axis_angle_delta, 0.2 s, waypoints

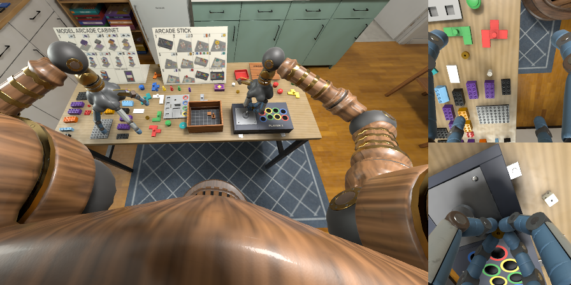R 613 -158 867, -4 3 -100, 51 -86 -4, 13, tips 0 -18 176, 15 -3 174, 6 15 174, -18 3 176. L 416 454 969, 0 0 -100, -64 -77 0, 195, tips 0 110 179, 110 0 179, 0 -110 179, -110 0 179. Base. Camera 78 6 1522, 41 4 -91, 11 -99 0

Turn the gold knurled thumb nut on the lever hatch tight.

right position: 0.0 -0.2 0.3; rotation: -0.06 0.00 -1.00 13.8; gripper: 0.0; thumb: 0.1 1.7 -1.1; index: -2.5 1.0 -1.8; middle: -1.4 -2.2 -1.5; ring: 2.6 -0.9 -1.7
left position: 0.0 0.0 0.0; rotation: -0.47 -0.88 0.04 0.1
base: 0.0 0.0 0.0
